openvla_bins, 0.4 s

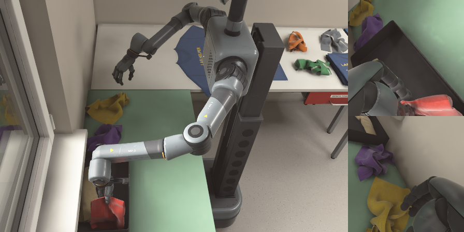R -259 -191 1829, -8 70 71, -76 42 -50, 40, tips 17 18 123, 26 75 125, 6 75 125, -15 75 121. L -259 326 1350, -5 91 41, 11 41 -91, 0, tips 16 -37 124, 24 -51 124, 6 -50 125, -13 -48 121. Base. Camera 2133, 8 -69 -72

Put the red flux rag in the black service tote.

128 128 128 128 128 128 107 128 128 128 128 128 128 128 128 128 128 128 128 125 125 149 124 128 127 0 128 128 128 128 128 128 128 128 128 128 128 128 128 128 128
